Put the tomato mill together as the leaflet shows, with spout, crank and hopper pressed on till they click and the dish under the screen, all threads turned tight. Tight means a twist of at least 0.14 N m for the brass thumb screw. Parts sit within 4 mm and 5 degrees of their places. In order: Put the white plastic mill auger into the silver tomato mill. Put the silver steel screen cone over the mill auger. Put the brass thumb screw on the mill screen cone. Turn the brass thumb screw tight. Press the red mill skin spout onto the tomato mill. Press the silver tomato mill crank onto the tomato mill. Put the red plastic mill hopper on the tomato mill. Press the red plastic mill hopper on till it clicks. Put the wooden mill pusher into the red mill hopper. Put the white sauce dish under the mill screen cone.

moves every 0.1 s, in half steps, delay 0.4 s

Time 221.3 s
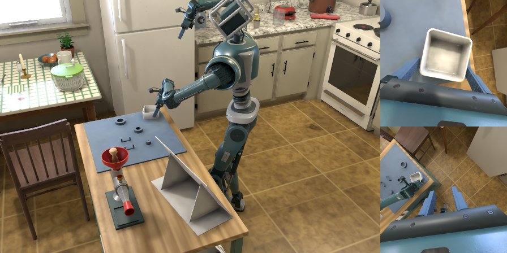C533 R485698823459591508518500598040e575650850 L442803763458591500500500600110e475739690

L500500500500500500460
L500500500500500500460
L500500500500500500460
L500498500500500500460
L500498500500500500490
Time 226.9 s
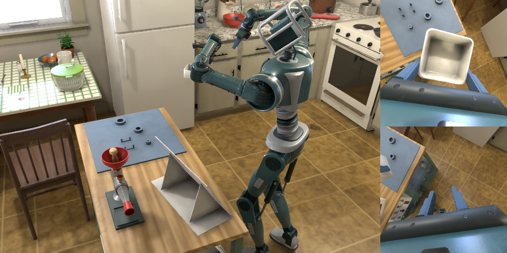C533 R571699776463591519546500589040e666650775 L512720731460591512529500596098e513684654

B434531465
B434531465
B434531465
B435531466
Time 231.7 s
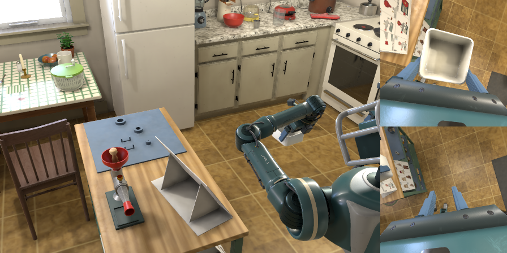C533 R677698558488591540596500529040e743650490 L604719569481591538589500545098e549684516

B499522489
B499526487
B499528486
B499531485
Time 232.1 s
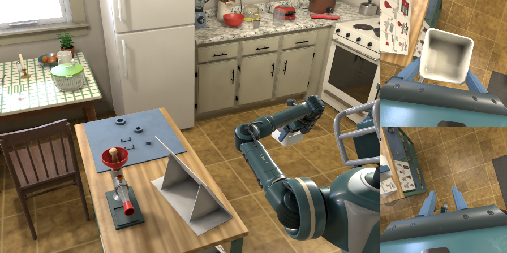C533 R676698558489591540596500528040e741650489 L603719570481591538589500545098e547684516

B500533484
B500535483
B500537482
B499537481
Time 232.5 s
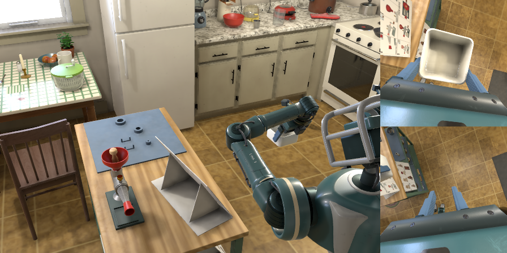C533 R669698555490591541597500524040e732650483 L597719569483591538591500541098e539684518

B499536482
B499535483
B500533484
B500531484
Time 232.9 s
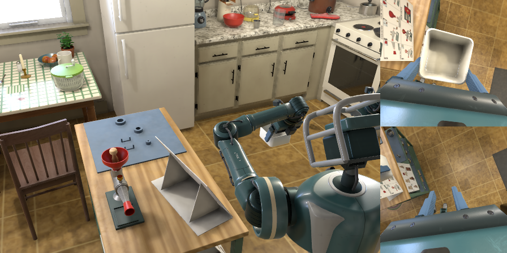C533 R660699550492591541598500519040e719650476 L588719568485591539593500536098e528684520

B500529485
B499525487
B499521490
B500517492
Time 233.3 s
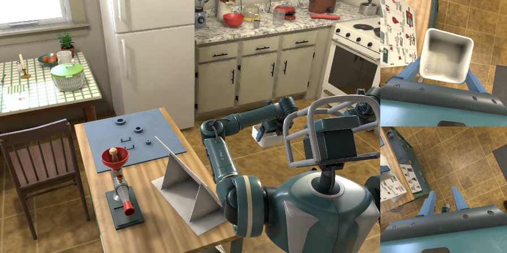C533 R650698546494591542599500514040e705650469 L580719568487591540595500531098e517684523

B500512494
B500507496
hold
hold
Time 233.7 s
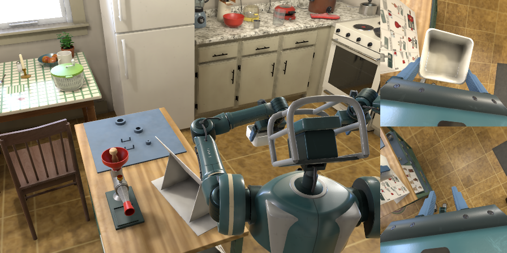C533 R643698544496591542600500510040e695650464 L574719568488591540596500528098e510684526

hold
hold
hold
L484488483501496496500
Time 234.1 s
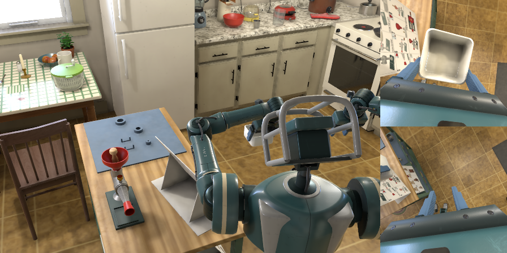C533 R641698543497591542600500508040e692650463 L572719569489591541596500526098e507684527

L464474465502490489500e447474483
L441458447504486483500e422468472
L426450434504480479500e406474461
L419448428503478477500e401468448
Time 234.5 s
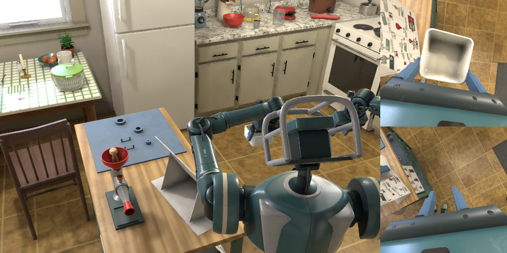C533 R641698543497591542600500508040e692650463 L572719569489591541596500526098e507684527

L417450428503476477500e401474440
L415452430503476477500e404490435
L412456433501474477500
L404462437499470476500
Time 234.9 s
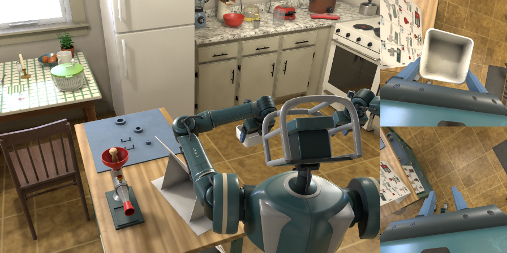C533 R641699543497591542600500508040e692650463 L561711558496590543592488536098e491679522

L399472442497466476500
L390490456495462479500
L385510472491458479500
L384532486486454483500
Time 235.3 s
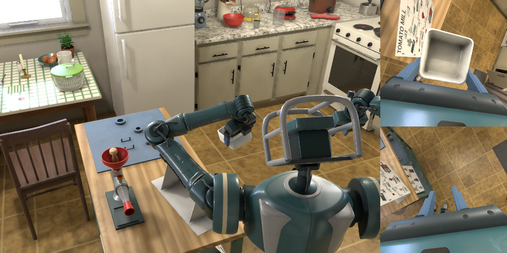C533 R641698543497591542600500508040e692650463 L542701543504589545580471552098e470676507

L389548496485454489500
L395562505485456495500
L400572512485456497500
L409580516486460501500
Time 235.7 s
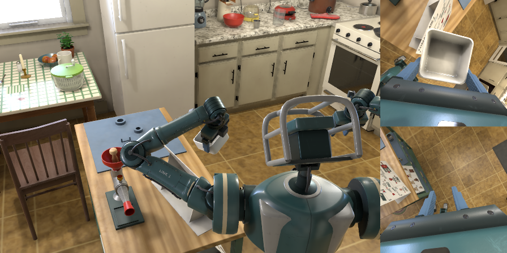C533 R641698543497591542600500508040e692650463 L518699533507590543557461572098e452684487

L416588520487464505500
L427596522487468507500
L436600524486472509500
L442602525486476511500
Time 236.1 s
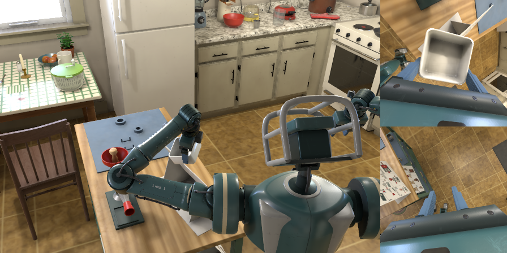C533 R641698543497591542600500508040e692650463 L495712534499594534526468591098e444693471

L444606526488476513500
L448608526488478513500
L453608527488480513500
L455608528488482513500e512516546
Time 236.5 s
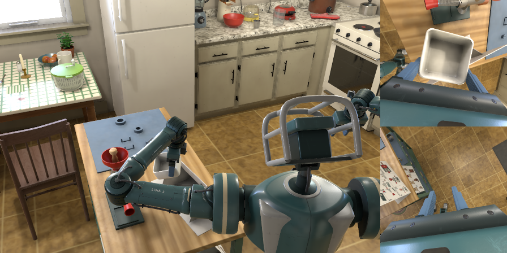C533 R641698543497591542600500508040e692650463 L478733538488597521503479598098e443697467

L457608528488482513500e518518553
L457608530488482513500e523524560
L459610529488482513500e531534567
L459610529489482515500e537538568
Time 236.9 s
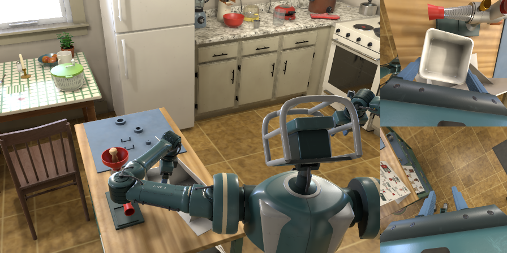C533 R641698543497591542600500508040e692650463 L466757543476597509488488599098e444700472

L461604527491484514500
L470582521492488510500
L483552514495492507500
L493524508
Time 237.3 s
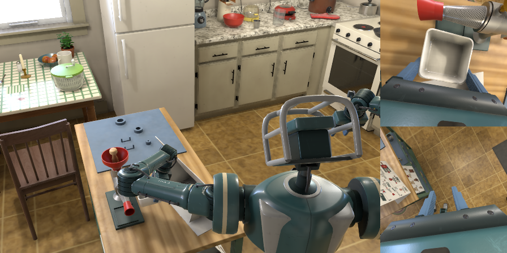C533 R641698543497591542600500508040e692650463 L456781549467594495475496597098e450705485

L499506504
hold
hold
hold
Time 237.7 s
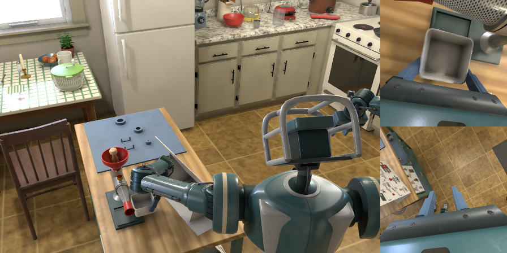C533 R641698543497591542600500508040e692650463 L449799553461591485465500594098e457714496

hold
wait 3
L502500502
hold
hold
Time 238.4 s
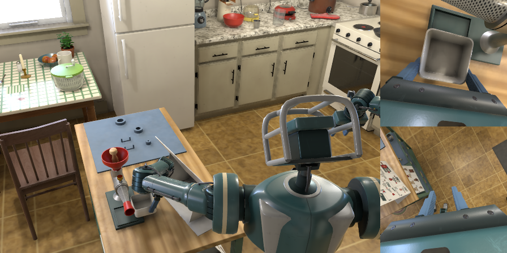C533 R641698543497591542600500508040e692650463 L449800554460591486465499594098e458714497

hold
L476500493498498502500
L452502486
L445502483
L449500482
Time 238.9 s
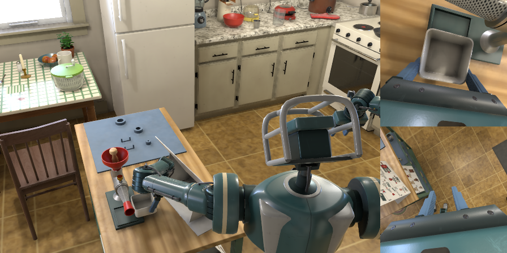C533 R641698543497591542600500508040e692650463 L449800554460591486465499594098e458714497

L453498482
L455500483
L469508488
L487514495
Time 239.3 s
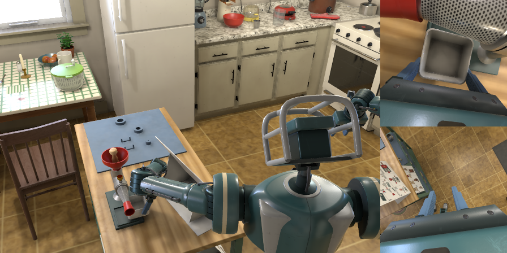C533 R641698543497591542600500508040e692650463 L440800551460590485464500593098e457714495

L496512499
L496506499
L496504499
L498506498
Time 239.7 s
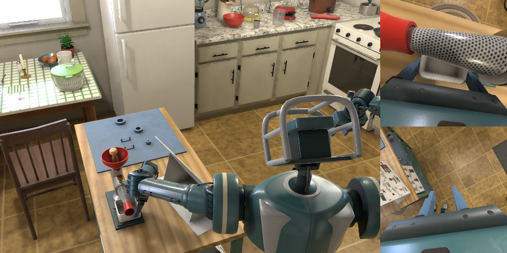C533 R641698543497591542600500508040e692650463 L431802548460590485464500593098e454714491

L500508498
L500508498500500500500
hold
hold
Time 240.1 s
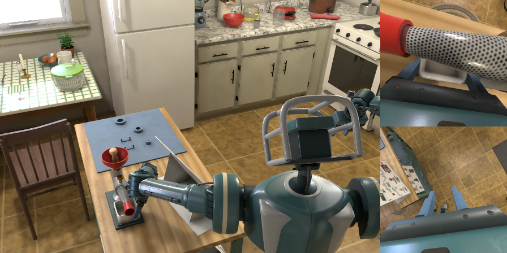C533 R642698543497591542600500508040e692650463 L431803548459590485464500593098e455715492

L498508498500500500512
hold
hold
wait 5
L507486503
